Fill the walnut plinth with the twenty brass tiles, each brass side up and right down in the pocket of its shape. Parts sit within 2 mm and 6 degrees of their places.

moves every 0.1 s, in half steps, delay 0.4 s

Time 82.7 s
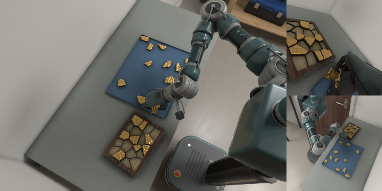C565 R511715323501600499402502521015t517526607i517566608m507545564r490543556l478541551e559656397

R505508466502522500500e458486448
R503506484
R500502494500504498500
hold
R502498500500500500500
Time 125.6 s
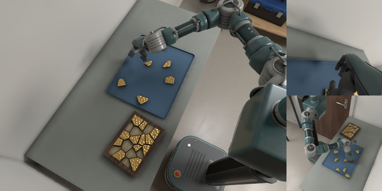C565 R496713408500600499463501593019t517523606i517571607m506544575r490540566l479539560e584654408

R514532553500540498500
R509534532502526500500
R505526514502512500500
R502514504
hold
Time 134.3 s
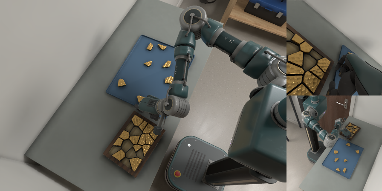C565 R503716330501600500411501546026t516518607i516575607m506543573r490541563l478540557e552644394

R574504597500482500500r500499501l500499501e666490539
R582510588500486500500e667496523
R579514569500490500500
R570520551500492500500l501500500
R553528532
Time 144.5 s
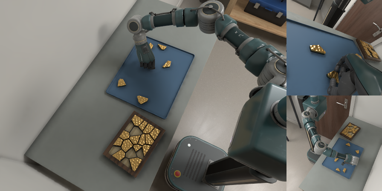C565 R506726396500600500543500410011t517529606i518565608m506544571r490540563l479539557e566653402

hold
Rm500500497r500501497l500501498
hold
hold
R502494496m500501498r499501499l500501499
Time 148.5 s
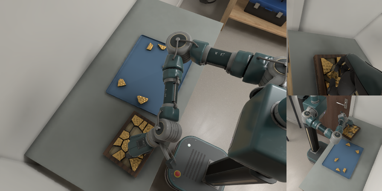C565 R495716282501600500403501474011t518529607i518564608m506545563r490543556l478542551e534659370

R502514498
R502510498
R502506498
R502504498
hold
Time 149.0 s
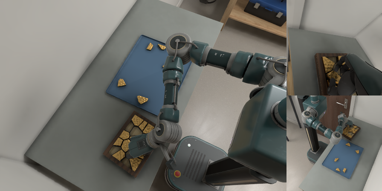C565 R495719282501600500403501474011t518529607i518564608m506545563r490543556l478542551e534661370

hold
R500498498t500506497i501494498
R500494498t500502499i500498499
R500488498t500499500i500501500
R502482500t500498500
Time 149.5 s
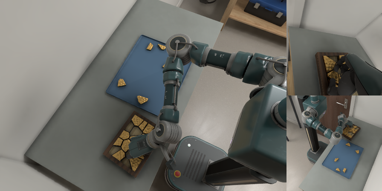C565 R496720282501600500403501474011t518529607i518564608m506545563r490543556l478542551e534662370

R504478510500504500500t500497501i500502500
R507478522500510500500t499498500i499503500m500499504r500498504l500499501e507482520
R512486545500520500500m500499506r500499503l501497503
R517494567500528500500t499499499i499503500m500500506r500498507l501498505
R522500593500540500500t500498500m500500506l500499503
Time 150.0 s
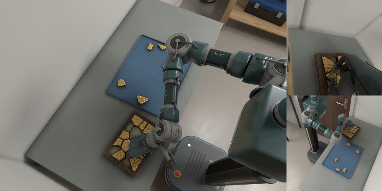C565 R496717283501600500403501475013t518527607i518565608m506545563r490543556l478542551e535660371

R527500611502548500500m500500505r500500504l500500502e553500564
R529500623502552500500t500499500m500500504r500500502l500500502e563496569
R531498627502554500500m500500502r500500502e569494567
R530500629500556500500e577496565
R530500629502556500500r500500502l500500502e579496560
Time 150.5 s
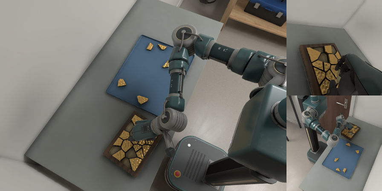C565 R500715302501600499400501503017t517524607i517569608m506544572r490541563l478539556e543660382

R528500629502556498500e582494556
R531500627502556498500e582492550
R531500627502556500500l501500501e584488546
R531500627502554500500e582484538
R528498629502554500500
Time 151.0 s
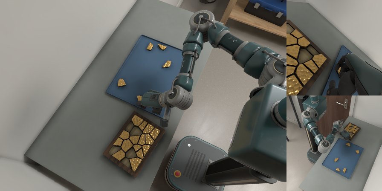C565 R507715335501600499413501549018t517524606i517569608m506544574r490541566l478539559e563659399

R528498629500556500500
R531500627500556500500
R531498627502556500500e565482517
R531500627502554498500e556480512
R529500627502554500500
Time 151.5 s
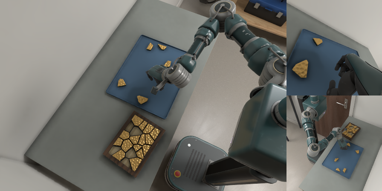C565 R514715369500600499446501584018t517524606i517569608m506544574r490541567l479539560e584655408

R529504625502554500500
R529508619502552500500
R524512603500544500500
R519518581500534500500
R514524555502524500500e500500500
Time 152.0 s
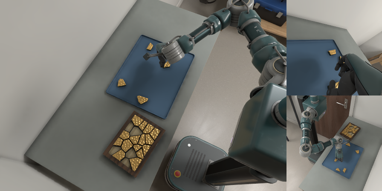C565 R522716402500600499492501600018t517524606i517569608m506544574r490541567l479539560e598652411

R511528534502516500500
R505518516502508500500
hold
hold
hold
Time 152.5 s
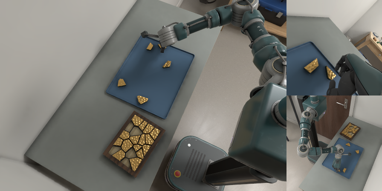C565 R526721421500600499520501598018t517524606i517569608m506544574r490541567l479539560e600653411

R500512496
R498524494t500503500i500497500
R500522494t500505500i500495500
R500510496i501495500
Ri501495500m500500501
Rt500498500i500499500
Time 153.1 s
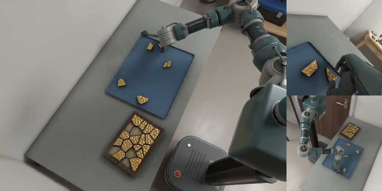C565 R526723422500600500521500598018t517524606i517569608m506544574r490541567l479539560e600653411

Rt500501498i500497498m500500499r500500499l500500499
Rt501505498i501494497m500500497r500500497l500500497
Rt501505498
Rt501506498i501493498m500500497r500500497l501500497
Rt501507498i501492497m500500497r500500497l501501498
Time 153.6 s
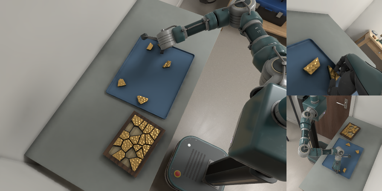C565 R526726422500600500521500598012t517527607i518564608m506544574r490541566l479539560e599655411

R500496498t501507497m500500497r500500497l501501498
R500492498i502491496m500500497r500500497l500500498
R500486498
R500478496m500500497r500500497l500500498
R499472486500494500500
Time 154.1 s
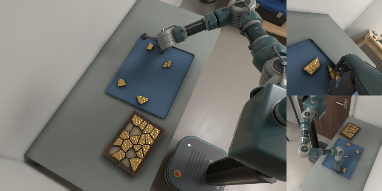C565 R526726422500600500521500598011t517528607i518564608m506544569r490541562l479540556e599655411

R493466472500486500500m500500497r500501497l500501498
R488464451500474500500
R481464433500464500500
R472470409500450500500t501507496m500501499r499501499l500501499
R465476388500438500500e488492501
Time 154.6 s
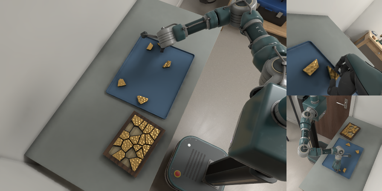C565 R525722421500600499519501598011t517528607i518564608m506544565r490541558l479540553e600653411

R463486374500430500500e478496499
R462494372500428500500e470502497
R462500370500428500500e462506494
R462500372498428500500
R462498372498428500500
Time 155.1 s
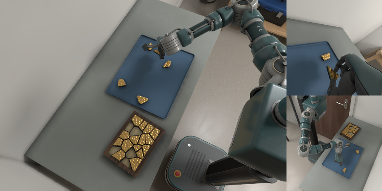C565 R520715403500600500484501599011t517528607i518564608m506545563r490542556l478541551e598652411

R462500372498428500500
R462500370500428500500e441504485
R462500370500428500500e435502481
R462498370498428502500e433498477
R462498372498430500500
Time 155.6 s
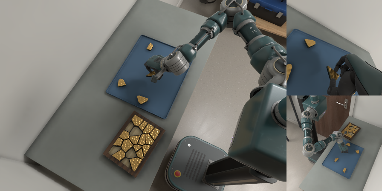C565 R509714368501600500424501565011t517528607i518564608m506545563r490542556l478541551e585654409

R462498372498428500500
R462500372498428500500e424496461
R462500372498428502500e422490455
R462498372500428502500e418488446
R460498372500428500500e417482440
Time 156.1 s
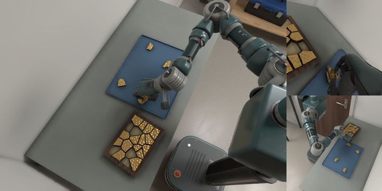C565 R500714335501600500400501508011t517528607i518564608m506545563r490542556l478541551e566654402

R459500374498430500500e415480428
R459500376498432500500
R463502380498434500500
R468502397498442500500
R476504417498454500500
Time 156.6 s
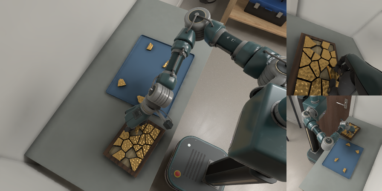C565 R490714303501600501416501446011t517528607i518564608m506545563r490542556l478541551e545650387

R482506443498468502500
R490510464500480502500
R495506484500490500500
hold
hold
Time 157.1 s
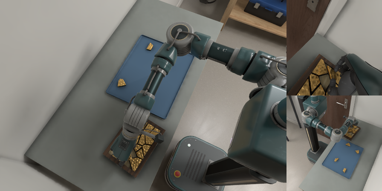C565 R482715277501600500452500412011t517528607i518564608m506545563r490542556l478541551e531650368

R502500498
hold
R502506500
R502512502500502502500
R502516502
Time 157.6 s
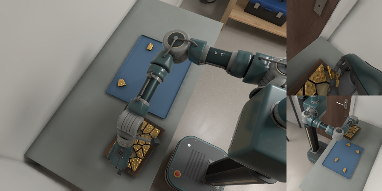C565 R481716274501600500458500409011t517528607i518564608m506545563r490542556l478541551e530652366

R502516500
R500514498
R500512498
R502508498
R502506498
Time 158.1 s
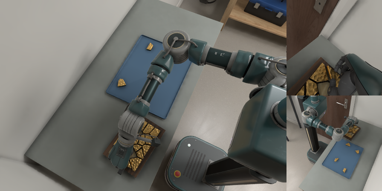C565 R481719275500600500457500410011t517528607i518564608m506545563r490542556l478541551e530653366

hold
hold
hold
R502498498t500504498i500495498
R502494498t500499500i500499500
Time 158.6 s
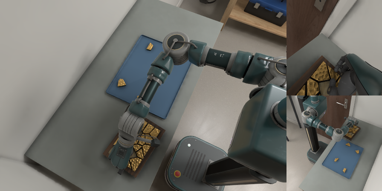C565 R481721275500600500457500410011t518528607i518564608m506545563r490542556l478541551e530655366

R502488498i500501500
R502482500t500498500i500502500
R504478510500504500500t500497500i500505500m500500502r500499501l500499501e503480512
R507476524500508500500t500498500m500499505r500497503l501498503
R510484548500516500500m500500506r500499506l501498505
R515494571500522500500m500500506r500500505
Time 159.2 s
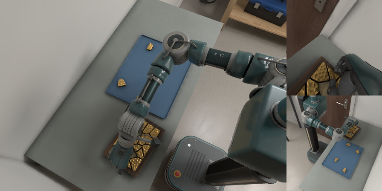C565 R481719275500600500457500410013t518527607i518565608m506545563r490542556l478541551e530654366

R522500601500530500500i499500499m500500505r500500503
R525500619500536500500m500499504r500500502l500500502e570488589
R528500633500540498500m500499503r500500502e582488590
R528498635500542498500r500500502l500500502e590492584
R528500637502542498500r500500502e597492578
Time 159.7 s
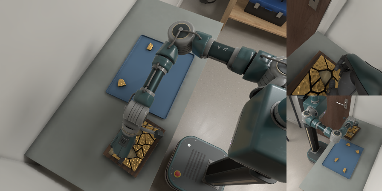C565 R483716289500600499443499418016t518525607i518569608m506544571r490540562l479539556e537650378

R528500635502542500500r500500502l500500502e601496568
R528500635502542500500e602494558
R528500635500542500500e604492551
R528500635500542500500l501500500
R526498635502542500500
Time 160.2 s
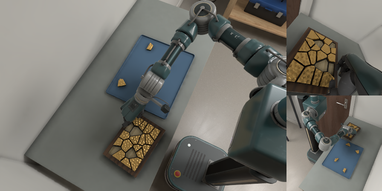C565 R490716324500600499418500443016t518525607i517568607m506543574r490540565l478539559e561647400

R526500635502542498500
R526500637502542498500
R528500637500542500500e583488514
R528498637502542500500
R528498635502542500500
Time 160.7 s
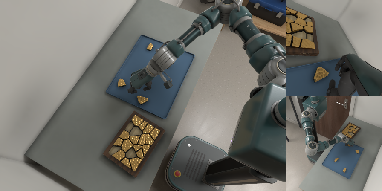C565 R497716359500600499403500477016t518525607i517569607m506543574r490540566l479539559e587646410

R526500635502542500500
R526506633500542500500
R525508627500540500500
R523512609502534500500e520498499
R518516587502528500500e506496500
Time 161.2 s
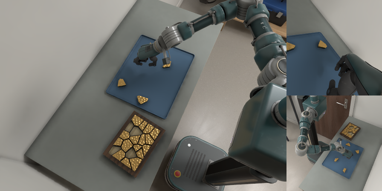C565 R503716395500600499401500514016t518525607i517569607m506543574r490540566l479539559e605645412

R513522559502520500500
R508524536502512500500
R505516516502506500500
hold
hold
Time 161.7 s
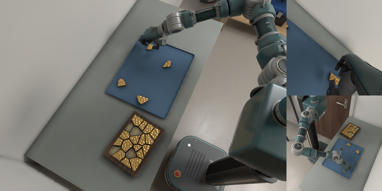C565 R508720421500600499409500541016t518525607i517569607m506543574r490540566l479539559e609645412

R500498496
R500502496
R500514496
R500524498t500503499i500498500
R500520498t500505499i501495500
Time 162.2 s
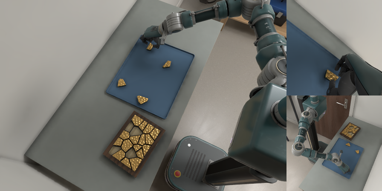C565 R509722423500600500410500544016t518525607i517569607m506543574r490540566l479539559e609645412

R500510496t500505500
R500502496500500500500i501495500
Rt500497500i500498500
Rt500500499i500497499
Rt500503498i500496498m500500497r500500497l500500498
